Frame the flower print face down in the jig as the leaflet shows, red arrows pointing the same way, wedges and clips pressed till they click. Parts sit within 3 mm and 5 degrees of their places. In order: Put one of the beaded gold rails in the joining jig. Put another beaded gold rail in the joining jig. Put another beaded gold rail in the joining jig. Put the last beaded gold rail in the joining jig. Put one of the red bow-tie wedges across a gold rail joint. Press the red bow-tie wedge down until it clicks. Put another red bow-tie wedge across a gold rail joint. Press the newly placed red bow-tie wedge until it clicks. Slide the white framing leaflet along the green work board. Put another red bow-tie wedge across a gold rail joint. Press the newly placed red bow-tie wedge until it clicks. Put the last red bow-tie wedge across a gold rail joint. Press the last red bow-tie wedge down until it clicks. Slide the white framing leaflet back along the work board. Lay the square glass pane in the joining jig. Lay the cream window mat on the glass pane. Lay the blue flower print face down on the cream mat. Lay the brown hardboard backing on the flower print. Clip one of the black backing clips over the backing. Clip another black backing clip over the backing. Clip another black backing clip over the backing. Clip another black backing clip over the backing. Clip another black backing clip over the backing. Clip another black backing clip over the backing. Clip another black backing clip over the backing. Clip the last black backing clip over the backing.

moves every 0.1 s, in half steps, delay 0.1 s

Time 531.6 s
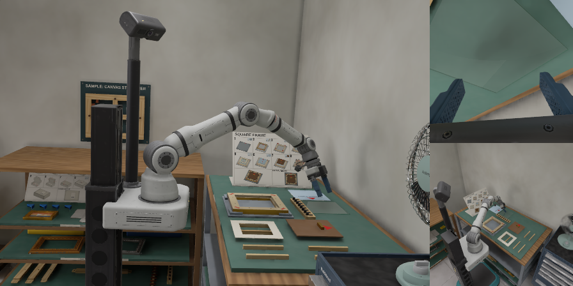C509 R632626691538587468565500576089e534538671

R500522500
R498536498
R498544498
R498544498
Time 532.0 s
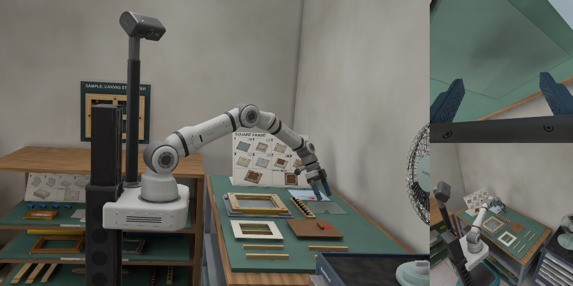C509 R632631691538586468565500576089e534540671

R500538500
R500530500
R500524500
R500516500
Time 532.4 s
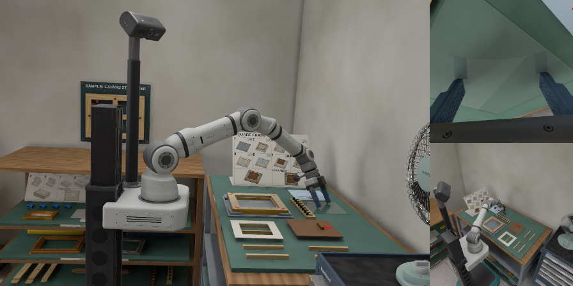C509 R632638691539586468565500576089e536544672

R502516500
R512516497
R524516496
R535516492
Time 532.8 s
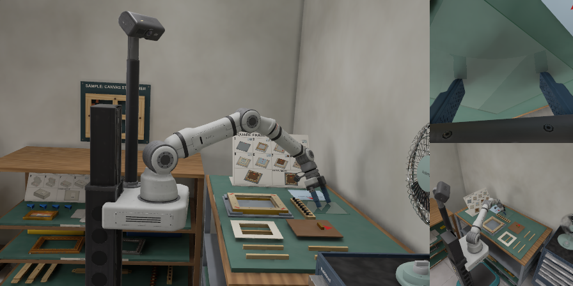C509 R633638691539586468564500576089e536545672

R535516490
R522516493
R512516495
hold
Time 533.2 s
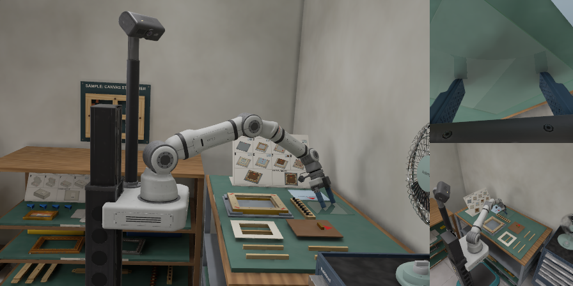C509 R637638690538587468565500576089e539550672

hold
R507516482
R508516468
R507516446
R506516430
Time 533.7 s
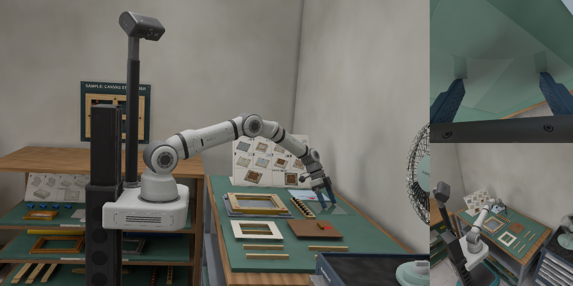C509 R638638688539586468565500576089e539549671

R505514414
R506514406
R506514398
R507514396
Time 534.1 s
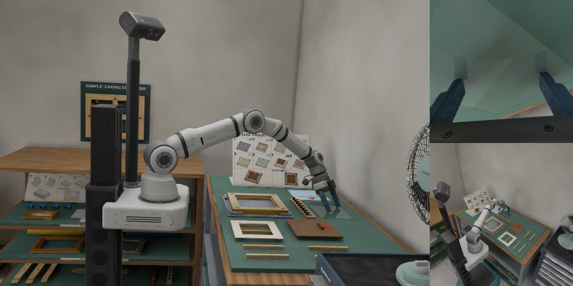C509 R639638674539586468565499576089e540544663

R507514396
R504514398
R504514398
R507514396
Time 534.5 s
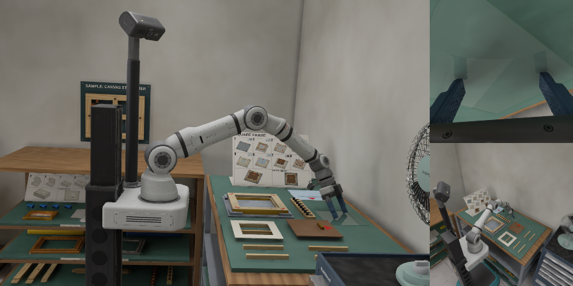C509 R641638655539586468565500576089e541539653

R507514396
R505514396
R505514396
R507514396
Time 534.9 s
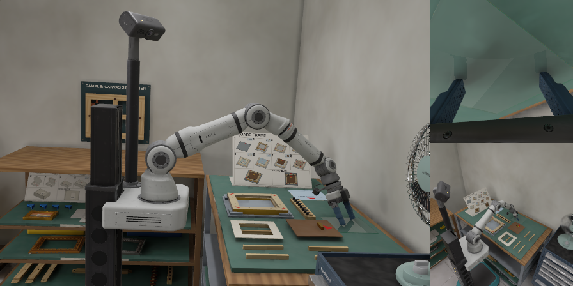C509 R642638636539586468565500576089e542537643

R507514396
R505514396
R505514396
R504512398
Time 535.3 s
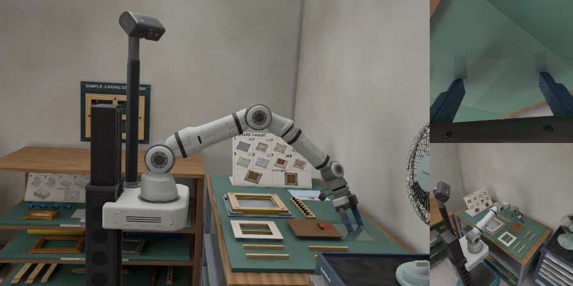C509 R644638616539586468565500576089e543537632

R506512398
R506512398
R506512398
R504512398
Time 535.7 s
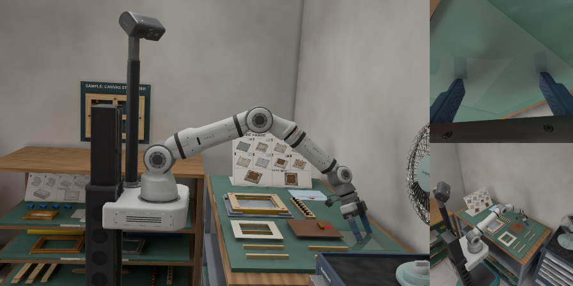C509 R645638597539586468565500576089e544539622

R504512398
R505512396
R506512398
R504512398
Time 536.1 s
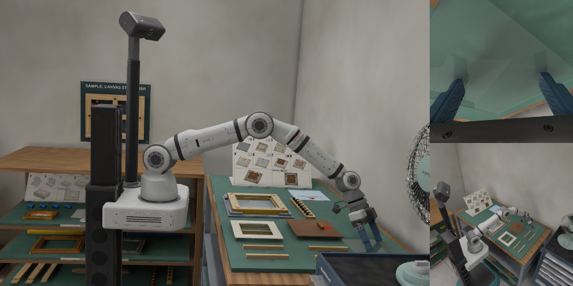C509 R647638577539586468564500576089e544543612

R504512400
R504512402
R506512412
R505512424
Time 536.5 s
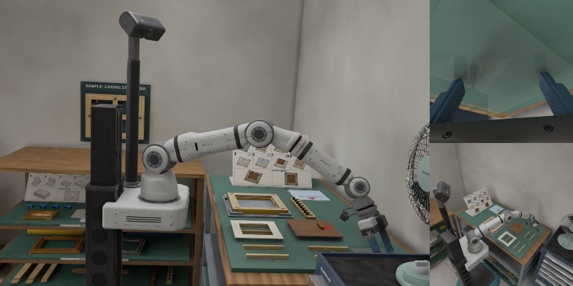C509 R648638558539586468564500576089e544550602

R502512440500502500500
R501512454
R500512472
hold
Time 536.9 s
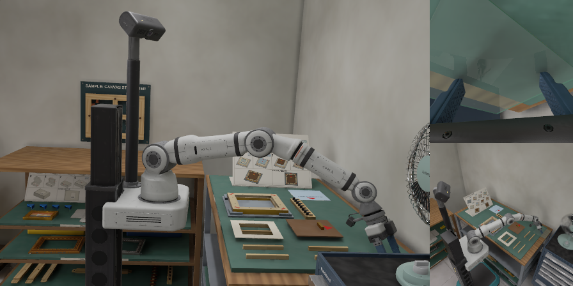C509 R649638547539586467565500576089e544556596

hold
hold
R499512508
R497512520
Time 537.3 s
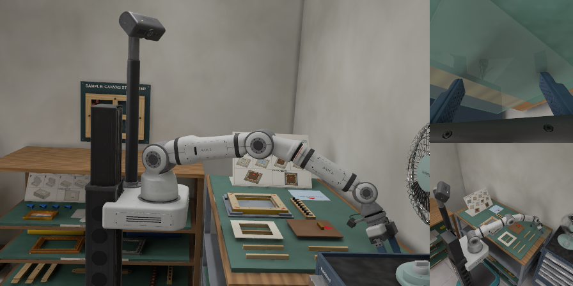C509 R649638545539586467565500576089e544557595

R495512540
R493512552
R493512548
R494512538
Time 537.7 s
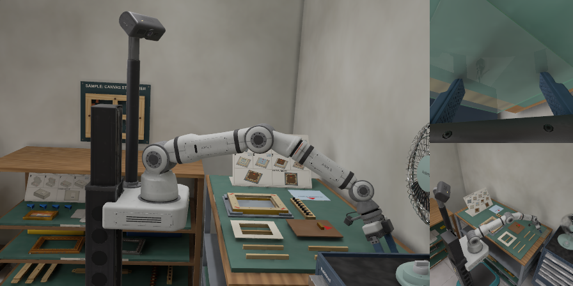C509 R648638552539586467565500576089e544553598

R496512526
hold
hold
hold
R498512496
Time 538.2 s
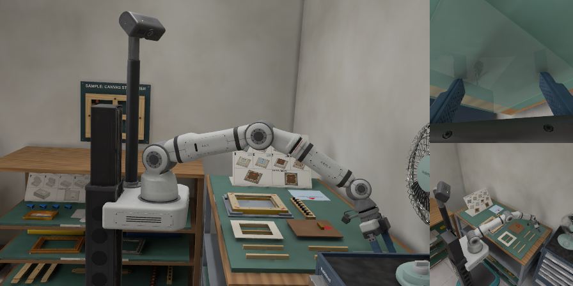C509 R648638555539586467565500576089e544550600

R499512488
R499512478
R500512474
R499512482
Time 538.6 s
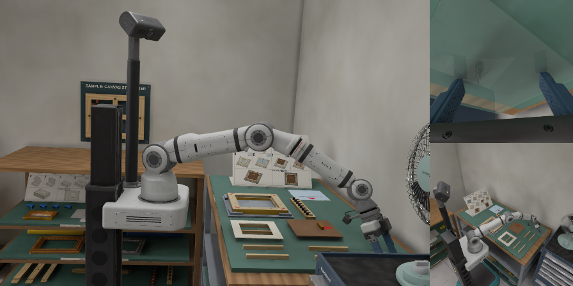C509 R648638553539586467565500576089e544551599

hold
hold
hold
R498490496
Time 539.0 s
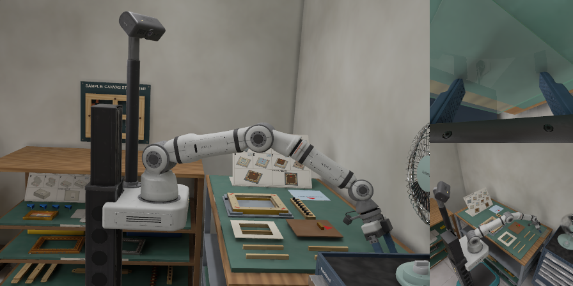C509 R648638552539586467565500576089e544552598

R496470494502500498500
R487454489517504487500
R473456484531510478500
R467470476540512472500
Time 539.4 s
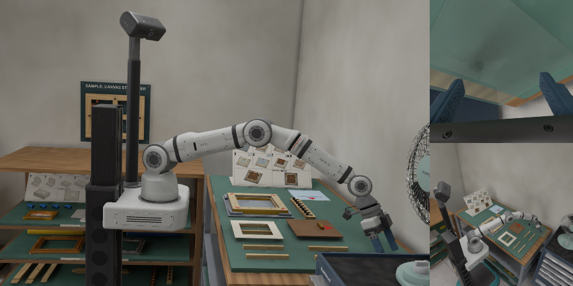C509 R646632550543586473566491574089e541547597

R467486476540512470500
R467492478538514470500
R467492478536514470500
R471492478534512470500
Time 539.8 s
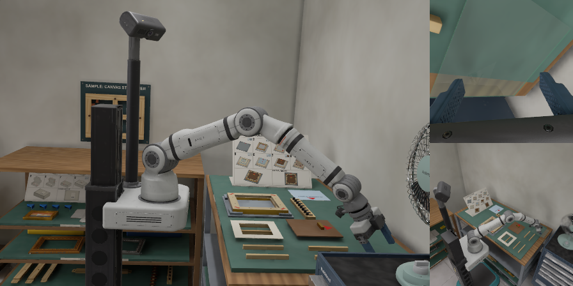C509 R639629546558581492567458561089e533537589

R471494478532512470500
R473490478532512470500
R467488476536512464500
R464486470541514458500
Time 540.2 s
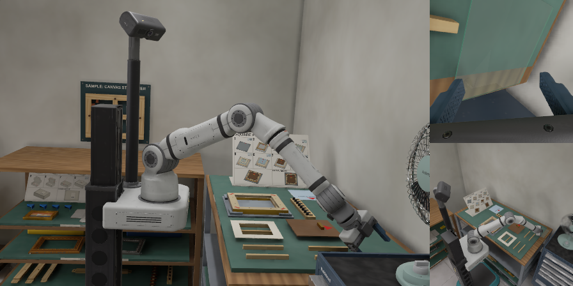C509 R633627541574567504560432542089e527534582

R462484464543518453500
R464482466546520445500
R470486468542520445500
R490506473526512464500
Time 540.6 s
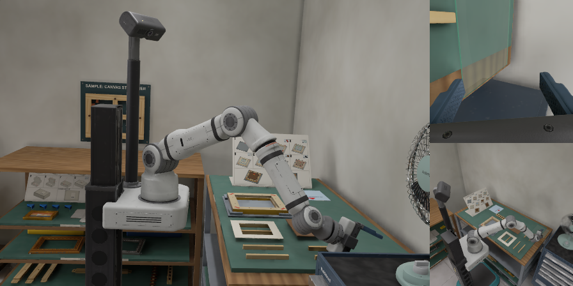C509 R625624534593535509534407511089e521536572

R511522485511504485500
R514520495
hold
hold
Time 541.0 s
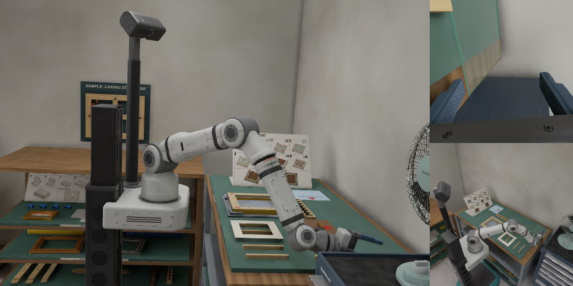C509 R626627531597524508523403502089e522544567

hold
R508508501
R516516501
R522514501
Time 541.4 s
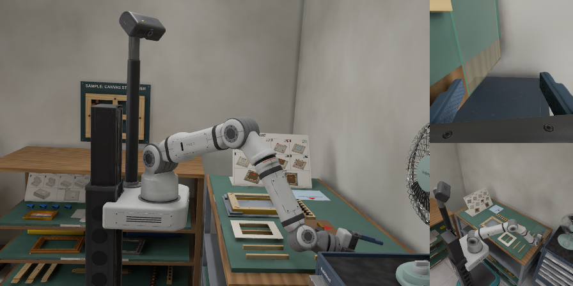C509 R627628531597523508523403502089e523544567

R526508502
R526500502498500500500
R522502501498500500460
R514500501500500500460
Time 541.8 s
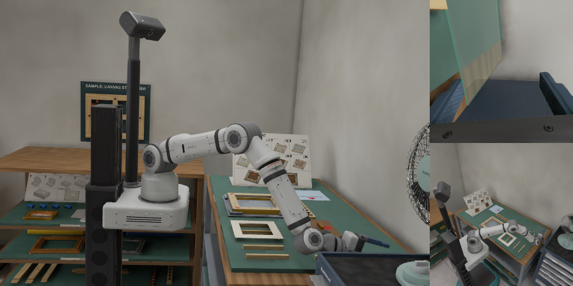C509 R632629531597524508523403503089e525549568

R506498500500500500460
R500498500500500500460
R500498500500500500460
R500500500500500500460
